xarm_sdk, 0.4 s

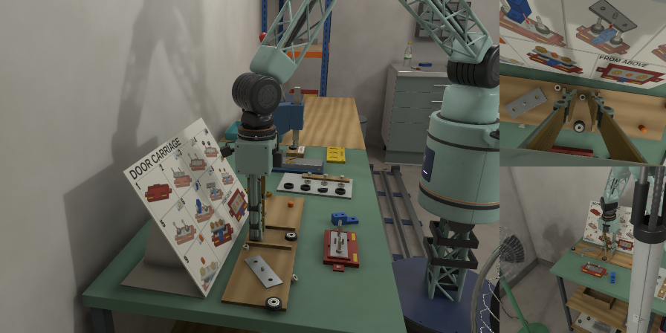R 664 601 834, 0 0 -100, 0 -100 0, 31. Base. Camera 505 1465 1338, 19 -91 -36, -98 -20 -1
arm.set_servo_cartesian([663.8, 601.2, 834.3, 179.8, 0.2, 0.0])
arm.set_gripper_position(148)
base.move(0.0, 0.0, 0.0)

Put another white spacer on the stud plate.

arm.set_servo_cartesian([663.5, 601.1, 834.0, 179.8, 0.2, 0.0])
arm.set_gripper_position(37)
base.move(0.0, 0.1, 0.0)
